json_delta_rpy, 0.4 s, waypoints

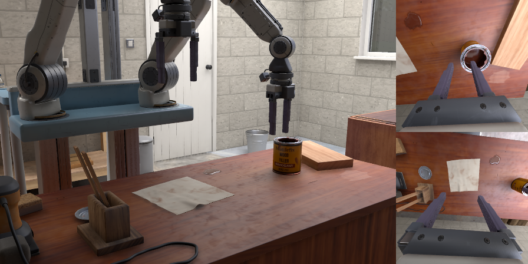R 606 65 311, 0 0 -100, 0 100 0, 80. L 615 410 136, 0 0 -100, 0 100 0, 42. Camera 1494 -463 403, -81 54 -22, 55 83 0

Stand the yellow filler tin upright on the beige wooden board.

{"right": {"position": {"x": -0.1, "y": -0.1, "z": 0.2}}, "left": {"position": {"x": 0.2, "y": 0.4, "z": -46.1}}}
